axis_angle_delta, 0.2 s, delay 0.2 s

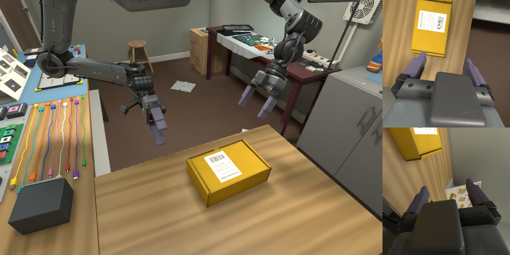R 391 -174 1014, 91 -11 -39, 39 -4 92, 94. L 466 137 1044, 4 -57 -82, -98 12 -13, 94. Base. Camera 847 -343 1437, -66 40 -64, 53 85 0

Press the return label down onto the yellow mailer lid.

right position: 0.0 0.0 0.0; rotation: -0.63 -0.10 -0.77 0.1
left position: -0.2 0.7 0.3; rotation: -0.25 0.64 -0.73 0.2
base: 0.0 0.0 0.0
